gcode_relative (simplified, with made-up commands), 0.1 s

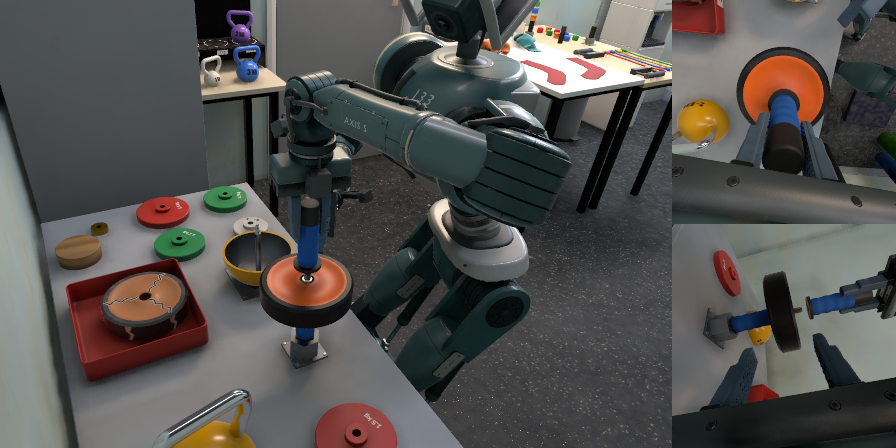R 297 85 930, 26 97 0, 0 0 100, 62. L 341 239 1053, -1 0 -100, -98 -20 1, 32. Base. Camera 441 909 1507, -17 -82 -55, -98 17 6

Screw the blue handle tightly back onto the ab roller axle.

T2 G91 G1 X0.0 Y-0.8 Z-4.6 A0.0 B0.0 C0.0 S0.0
